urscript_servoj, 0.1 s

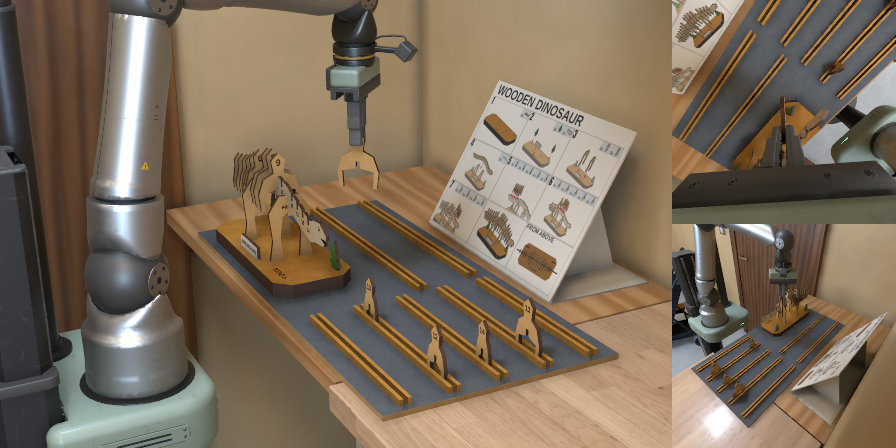R joints -39 7 -25 97 3 77 58, 461 125 261, 0 0 -100, -70 -71 0, 5. Torso joints 513. Base. Camera -283 -1441 750, 38 86 -34, 91 -42 -3
servoj([-0.6810, 0.1203, -0.4326, 1.6846, 0.0528, 1.3466, 1.0172])
rq_move(243)
set_torso([0.513])
set_base([0.000, 0.000, 0.0000])

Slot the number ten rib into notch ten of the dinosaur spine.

servoj([-0.7130, 0.1053, -0.3883, 1.6546, 0.0418, 1.3872, 0.9311])
rq_move(255)
